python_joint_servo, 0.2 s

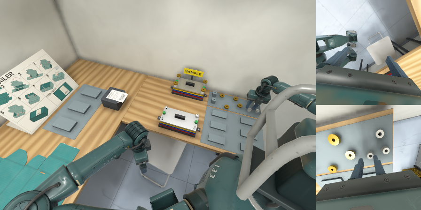R joints 87 83 -98 88 -90 79 -135, 399 -533 893, 0 0 -100, -65 -76 0, 29. L joints 118 62 -112 135 -79 83 -26, 320 220 998, 0 0 -100, 100 -10 0, 110. Torso joints 392. Base. Camera 67 263 1654, 58 -26 -77, -39 -92 2
right.servo_j([1.513, 1.455, -1.712, 1.530, -1.571, 1.375, -2.364])
right.gripper.move(0.029)
left.servo_j([2.067, 1.080, -1.959, 2.350, -1.372, 1.449, -0.455])
left.gripper.move(0.110)
torso.move(0.392)
base.move(0.000, 0.000, 0.000)

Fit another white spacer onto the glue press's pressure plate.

right.servo_j([1.504, 1.457, -1.712, 1.502, -1.565, 1.366, -2.386])
